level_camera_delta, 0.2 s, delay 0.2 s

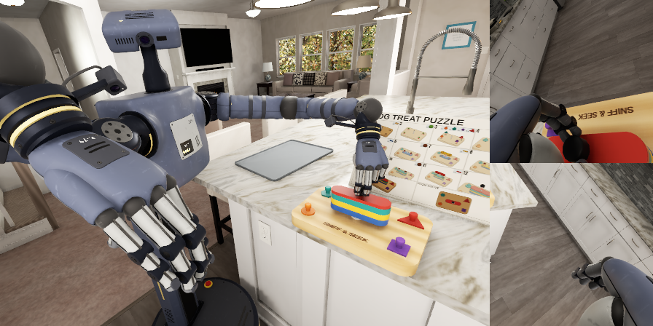R -114 176 195, 0 100 0, 94 0 -34, 96, tips 15 -12 123, 21 106 124, 4 106 125, -13 107 122, -28 104 102. L 293 359 576, 0 100 0, 29 0 96, 27, tips 16 -25 124, 24 -67 125, 6 -68 126, -9 -41 57, -22 -41 52. Base. Camera 1409, -4 40 92, 100 9 0

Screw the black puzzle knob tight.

R500500500 L500500500501438500508t499503500i500495500m500495500r500500501l501500500 B500500500
